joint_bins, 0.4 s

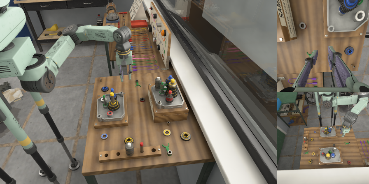R joints -73 100 75 115 74 99 51, 636 104 111, -1 -1 -100, -99 10 1, 31. Torso joints 619. Base. Camera 602 -745 708, 9 76 -65, 99 -15 -3

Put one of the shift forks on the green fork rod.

133 119 150 88 150 120 139 66 128 128 128 128
